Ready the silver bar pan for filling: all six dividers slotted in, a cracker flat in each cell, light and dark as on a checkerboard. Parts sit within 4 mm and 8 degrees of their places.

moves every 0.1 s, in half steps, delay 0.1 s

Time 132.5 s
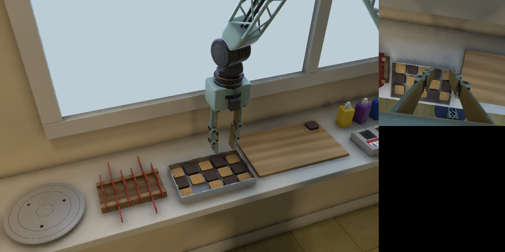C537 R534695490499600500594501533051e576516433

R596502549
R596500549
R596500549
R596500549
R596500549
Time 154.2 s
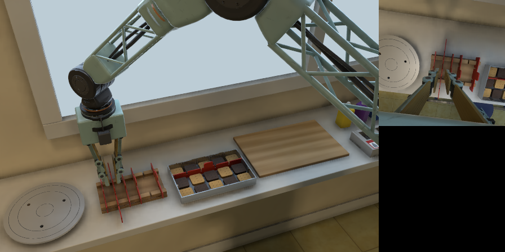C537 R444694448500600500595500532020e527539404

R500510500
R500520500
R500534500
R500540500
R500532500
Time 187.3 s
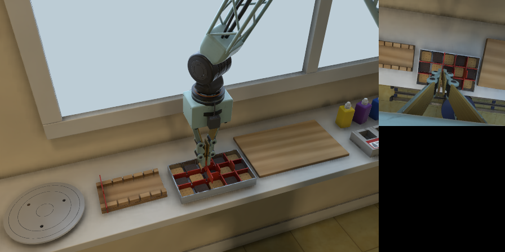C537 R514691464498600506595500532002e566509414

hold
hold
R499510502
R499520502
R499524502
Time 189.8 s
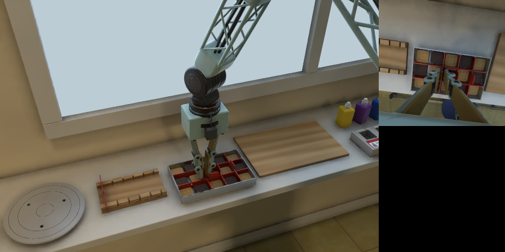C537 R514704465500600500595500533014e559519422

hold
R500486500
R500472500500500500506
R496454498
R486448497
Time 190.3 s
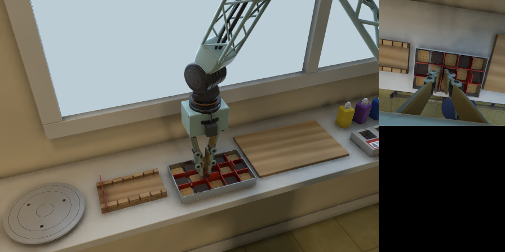C537 R514700465500600500595500532014e561517421

R457456490
R426474484
R405490477
R397496475
R394500473
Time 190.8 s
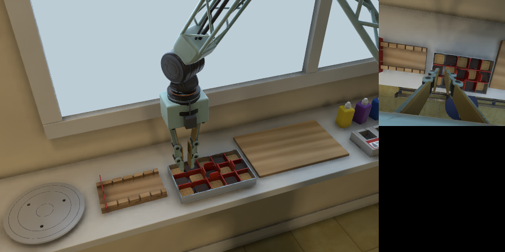C537 R497691461501600500595499532020e557515414

R394502473
R391502474
R393502475
R393502475
R393502475
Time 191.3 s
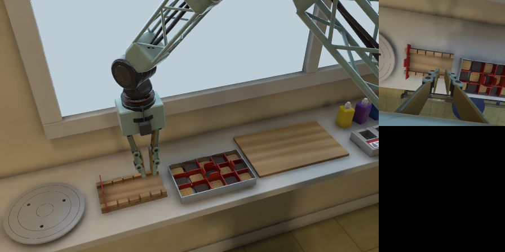C537 R468691454502600500595498532020e541525408

R393504475
R394502476
R407504478
R424508481
R451512489
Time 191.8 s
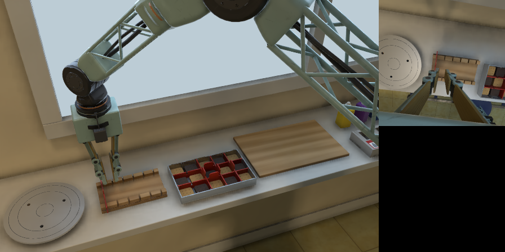C537 R441691447502600500595498532020e527539403

R478516495
R496510500
hold
hold
R500510500
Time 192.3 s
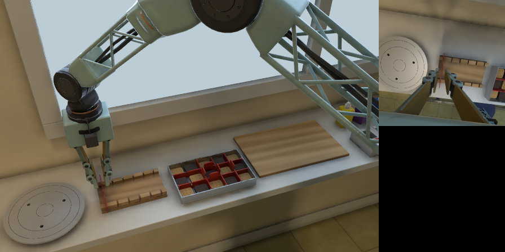C537 R436694446500600500595500532020e523543402

R500522500
R500534500
R500538500
R500532500
R500518500
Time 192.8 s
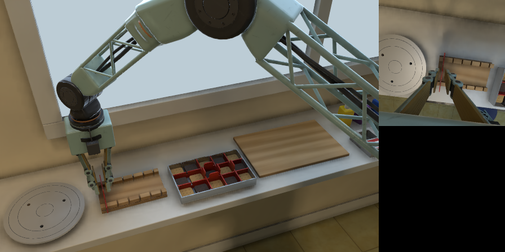C537 R436701446500600500595500532020e521546404

R501506498
hold
hold
R499500502500500500480
hold
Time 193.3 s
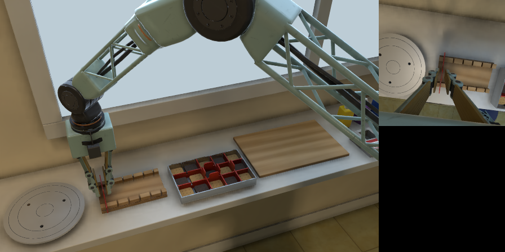C537 R436703446500600500595500532020e521547404

hold
hold
hold
hold
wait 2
R500490500
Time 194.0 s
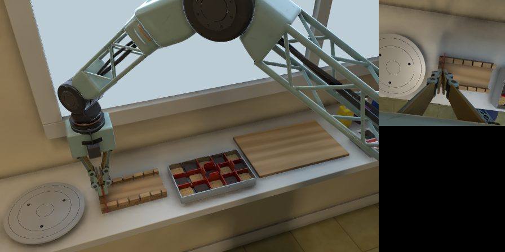C537 R436703446500600500595500532002e520547404

R500478500
R501456498
R503440499
R512430502
R528436507
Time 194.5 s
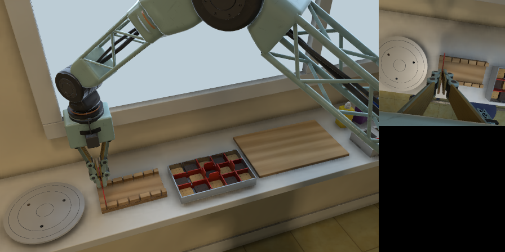C537 R436692446499600501595500532002e523542402

R558454514500500500500
R585474520
R602490522503500499500
R605496521
R605498521504500497500
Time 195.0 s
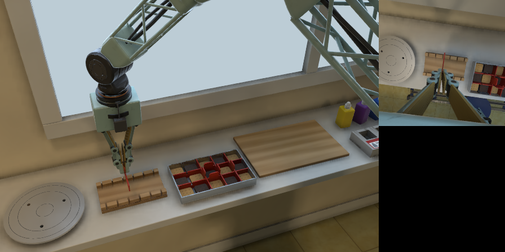C537 R457683450497600502595502533002e537526403

R606500524
R606500524502500496500
R604502523502502496500
R605502521504502497500
R602508522
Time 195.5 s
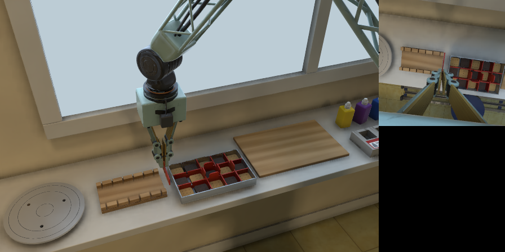C537 R486684456496600505595502532002e553514406

R583522519502500496500
R560536515
R532536508
R511526501
R498512499
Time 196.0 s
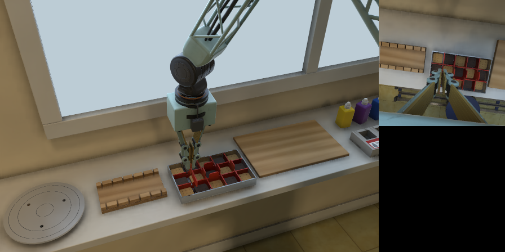C537 R503691460497600506595501532002e560511411

hold
hold
hold
R500490500
R500484500
R500490504
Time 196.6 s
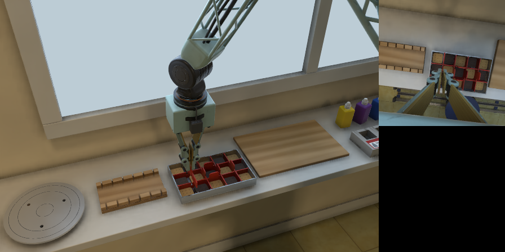C537 R502691460497600506595500532002e560512411

R498502508
R499510506
R500512500
R500508500502500501500
hold
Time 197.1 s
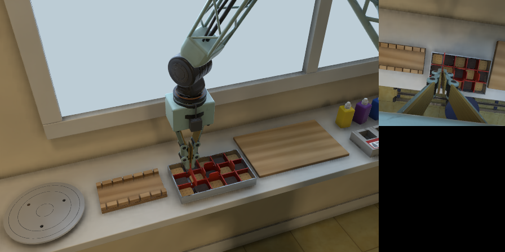C537 R502691461498600506595500532002e559512412

R500500500
hold
hold
hold
R502510496
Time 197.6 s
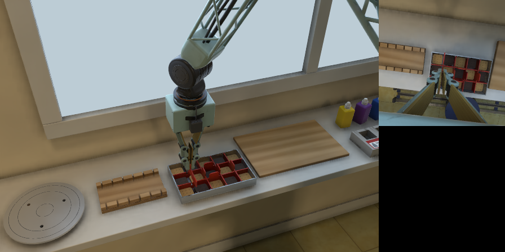C537 R502691461497600507595500532002e559512411

R503520495
R500524496
R499520497
R501516498
R501514498
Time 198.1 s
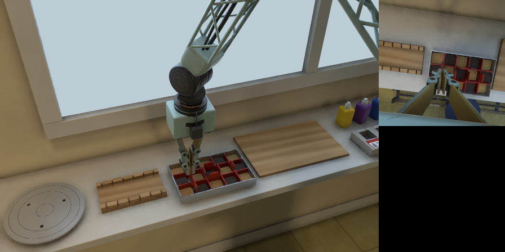C537 R502696460497600507595500532002e557515413

R501514498
R500514500498500499500
R499518502493500496500
R497520505489500496500
R497524505492500498500
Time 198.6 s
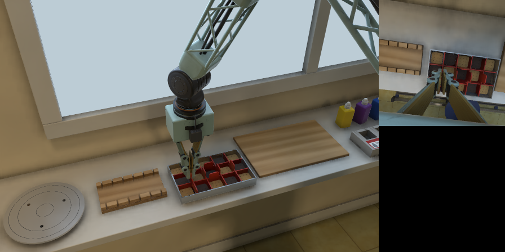C537 R502701460499600503595500532002e555518415

R501518503
R502512501499500502500
hold
hold
hold
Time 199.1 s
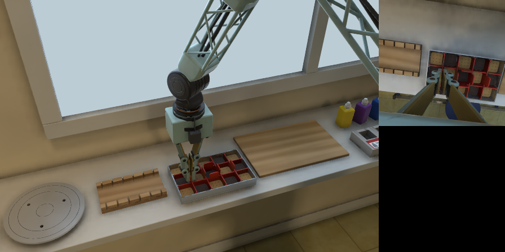C537 R502704461499600500595501532002e553521419

R500502500500500500510
R500502500500500500508
hold
hold
hold
hold
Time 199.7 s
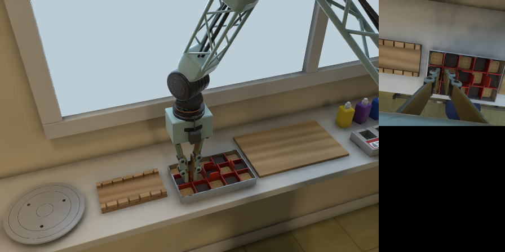C537 R502704461499600500595501532014e553522419

hold
hold
R500484500
R500466500500500500540
R501438498500500500540
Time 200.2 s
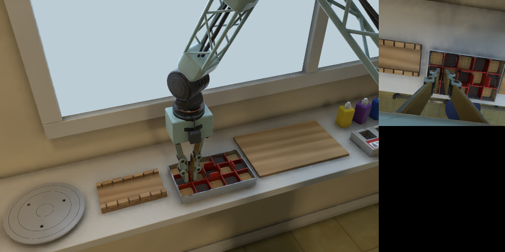C537 R502703461499600500595501532014e554521418

R501418494501500498540
R506402481499500497540
R511400467498500499540
R514408458498500499536
R516420454
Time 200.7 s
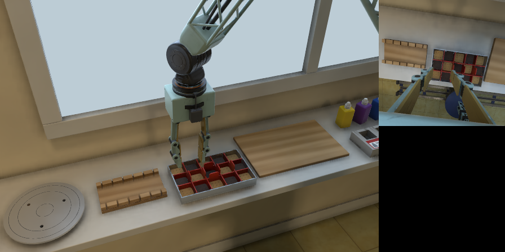C537 R504681457499600501595500532068e564507408

R510444465
R507466479
R503486490
hold
hold
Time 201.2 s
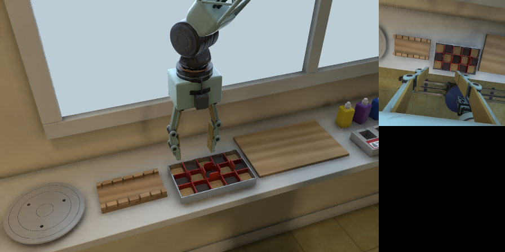C537 R507667449500600501595500532090e572498398

hold
hold
hold
hold
hold
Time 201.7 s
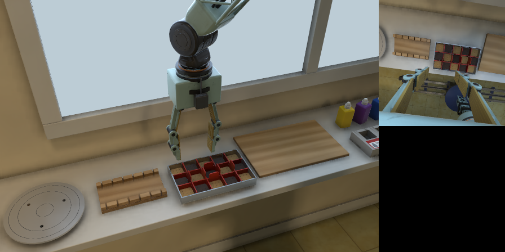C537 R506667449500600500595500532090e572498398

hold
hold
hold
hold
hold
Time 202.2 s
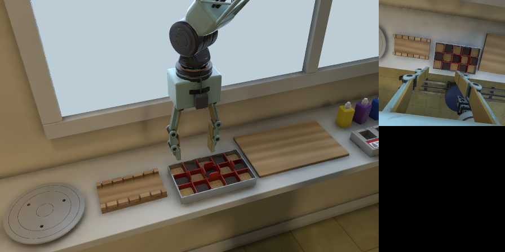C537 R506667449500600500595500532090e572498398

done
